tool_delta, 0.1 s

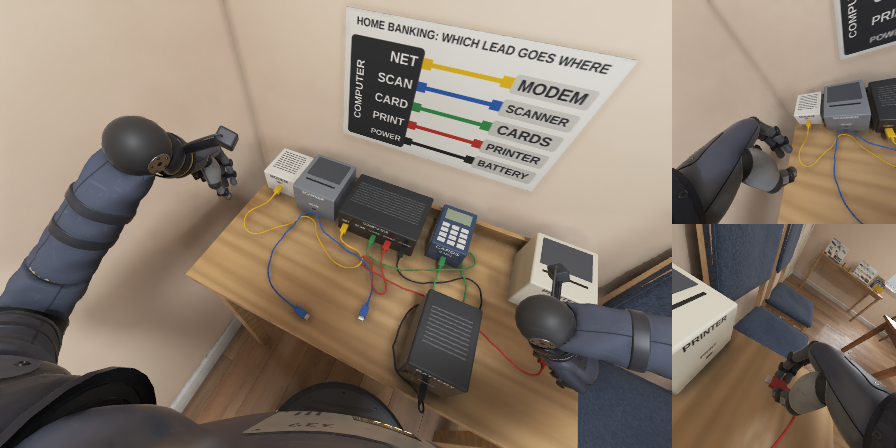R 414 613 115, 6 99 12, 88 0 -47, 11, tips 16 34 124, 24 61 125, 7 61 125, -10 43 56, -22 41 51. L -219 428 398, 14 99 2, 12 0 -99, 20, tips 15 -30 125, 24 -64 125, 6 -64 125, -10 -40 66, -22 -40 59. Base. Head 9 54. Camera 685, 0 81 58, 100 0 0

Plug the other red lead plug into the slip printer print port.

R504500501500500500489t502525490i498487495m499489495r500500500l500500500 L500500500500500500499t500500500m500500500r500500499l500500500 B500500500 E500500
